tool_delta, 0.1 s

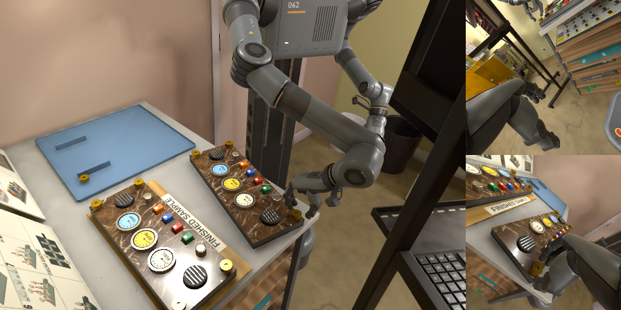R 185 589 556, 1 100 1, -71 0 70, 34, tips 17 22 124, 26 72 125, 6 72 125, -13 40 66. L 524 691 969, -1 100 0, 27 0 96, 80, tips 17 2 123, 28 -94 124, 6 -95 125, -17 -96 121. Base. Camera 1533, 1 60 80, 100 -1 0

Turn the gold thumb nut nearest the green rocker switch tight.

R501501504500500500498t500502500i499498500m500498500r500501499 L500500500500500500501t500500500m500501500r500500500 B500500500
